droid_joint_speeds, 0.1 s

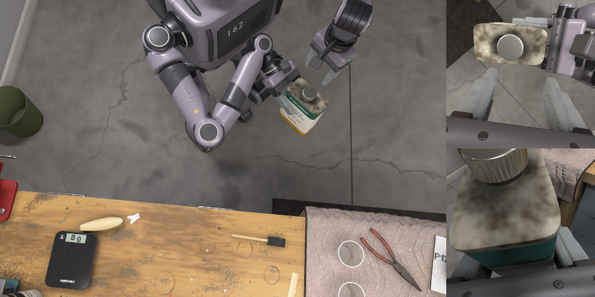R joints 76 13 -78 129 -159 115 86, 424 -26 133, 87 5 -49, 6 -100 1, 63. L joints 126 6 -91 65 126 -103 152, 422 7 287, -3 -8 -100, -100 5 3, 58. Torso joints 344. Camera 624 -486 1096, -23 19 -95, 64 77 0

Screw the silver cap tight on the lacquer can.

[0.26, -0.19, -0.24, -0.11, 0.21, -0.05, 0.31, 0.51, 0.16, -0.14, -0.35, -0.02, 0.14, 0.12, 0.15, 0.38, 0.003]
